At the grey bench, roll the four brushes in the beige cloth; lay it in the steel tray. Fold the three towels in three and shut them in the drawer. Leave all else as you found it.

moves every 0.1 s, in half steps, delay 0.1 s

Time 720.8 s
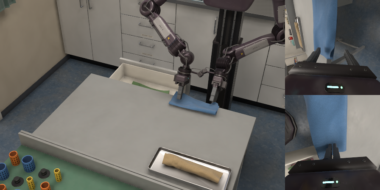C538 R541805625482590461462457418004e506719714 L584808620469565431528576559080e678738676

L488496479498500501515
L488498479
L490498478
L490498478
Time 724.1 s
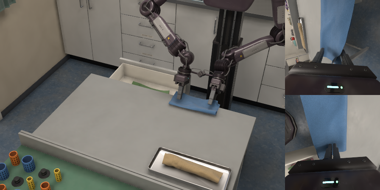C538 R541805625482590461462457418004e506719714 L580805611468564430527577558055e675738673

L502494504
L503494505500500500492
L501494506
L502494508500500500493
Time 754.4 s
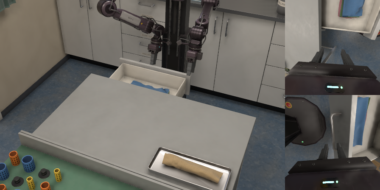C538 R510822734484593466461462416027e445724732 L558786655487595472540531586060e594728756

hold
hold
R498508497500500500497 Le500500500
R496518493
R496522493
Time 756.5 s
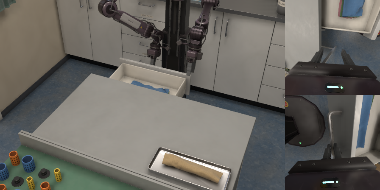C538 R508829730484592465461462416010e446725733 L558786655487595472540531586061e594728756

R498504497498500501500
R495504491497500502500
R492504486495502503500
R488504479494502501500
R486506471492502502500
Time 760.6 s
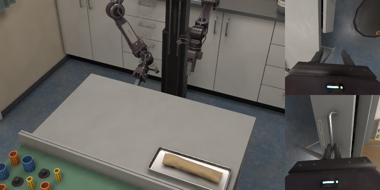C538 R482829673465554424477416451010e456731735 L558785656487595472540531586061e594728756

hold
hold
hold
R490504483
R490504478
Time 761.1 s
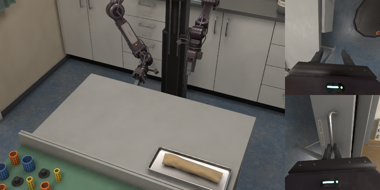C538 R481829672465554424477416451009e456731736 L558785656487595472540531586061e594728756

R488502475e502504508
R486502476e503506510
R486502476e502502503
R486500476
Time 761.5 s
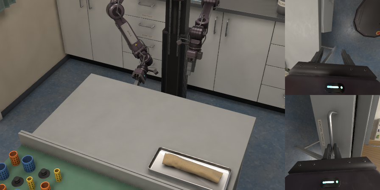C538 R480829670465554424478416451010e456732737 L558785656487595472540531586061e594728756

R486500476
R486500476
R485498474
R485498474
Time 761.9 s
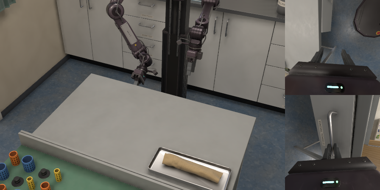C538 R480829669465554424477416451010e456731737 L558785656487595472540531586061e594728756

R485498474
R486498476
R486498476
R486498476
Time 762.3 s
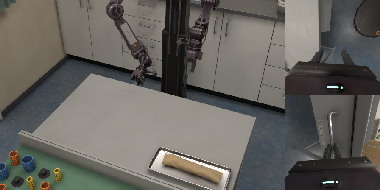C538 R479829667465554424477416450010e456731736 L558785656487595472540531586061e594728756

R485498474
R485498474
R486498476
R486498476
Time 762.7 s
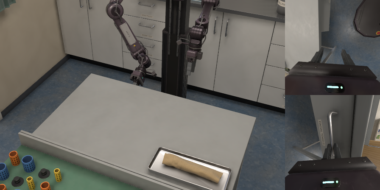C538 R478829665465555424477416450010e455731736 L558785656487595472540531586061e594728756

R486498476
R485498474
R486498476
R486498476
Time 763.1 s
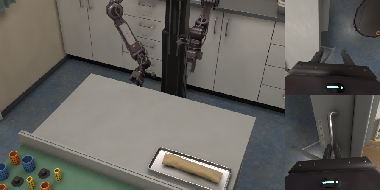C538 R477829663465555424477416450009e455731736 L558785656487595472540531586061e594728756

R486498476
R485498474
R485498474
R484498472
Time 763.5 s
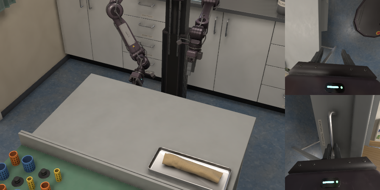C538 R476829662465555424477416450010e455730735 L558785656487595472540531586061e594728756

R499500498500500500500
R497500499498500501500
hold
hold
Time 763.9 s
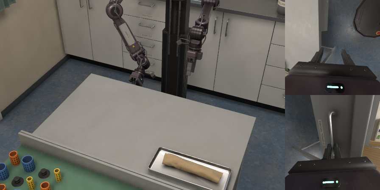C538 R476829662465555424477416450010e455731736 L558785655487595472540531586061e594728756

hold
hold
R496498497498502501516
hold
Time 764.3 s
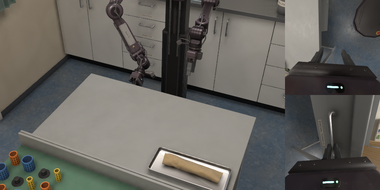C538 R476829662465554424477416450010e455731736 L558785655487595472540531586061e594728756

hold
hold
hold
hold
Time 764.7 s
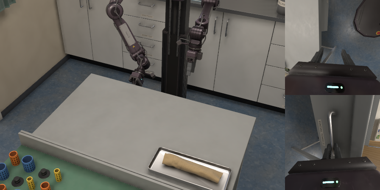C538 R476829661464554424477416451018e455731736 L558785655487595472540531586061e594728756

hold
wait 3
R499500503
hold
hold
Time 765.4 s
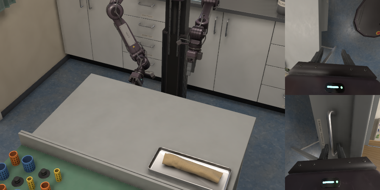C538 R476829661464554424477416451026e456731736 L558785655487595472540531586061e594728756

hold
R504492511
R508486518499500498503
R509482525
R511480528500500500507
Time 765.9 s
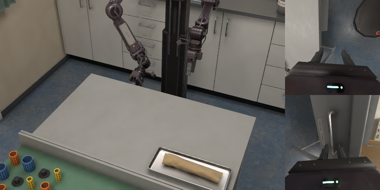C538 R477827663464554424477416451026e454730736 L558785655487595472540531586061e594728756

R513480536503500498500
R511478544508500498507
R507476553511500496500e463492528
R502474561512500493506e457492538
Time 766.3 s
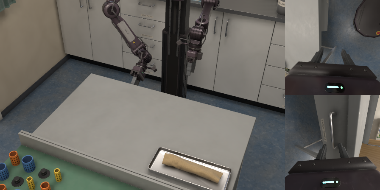C538 R479823671465557425476418449040e449729737 L558785655487595472540531586061e594728756

R495472562514498492500
R488468557516498491505
R480466555520500491500
R473464554522500490505
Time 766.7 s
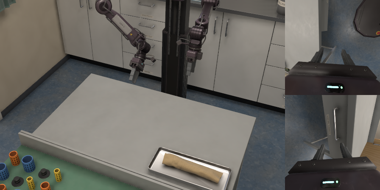C538 R478817684469567432472426440050e438725744 L558785655487595472540531586061e594728756

R465460552524500489500
R458456553524500489504
R449452553524500489500
R448454550522500490500
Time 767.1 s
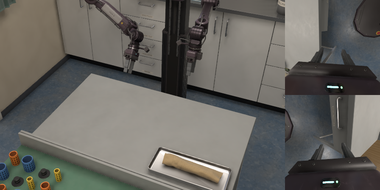C538 R470808695475580445466440427059e422713756 L558785655487595472540531586061e594728756

R467470532512500493500
R491490512505500497500
hold
hold
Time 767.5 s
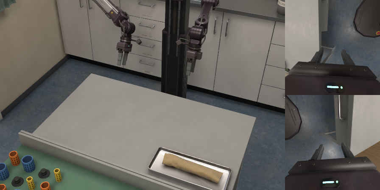C538 R463802702480586454463450422059e414702768 L558785656487595472540531586061e594728756

hold
hold
hold
hold
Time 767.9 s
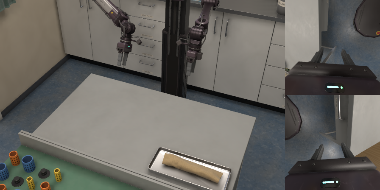C538 R463802702479587454463450422059e414702767 L558785655487595472540531586061e594728756

hold
hold
hold
hold
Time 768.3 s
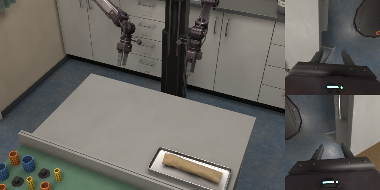C538 R463802702479587454463450422059e414702767 L558785655487595472540531586061e594728756

hold
hold
hold
hold
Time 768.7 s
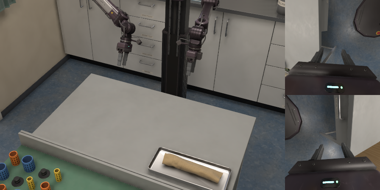C538 R463802702479587454463450422059e414702767 L558785655487595472540531586061e594728756

done
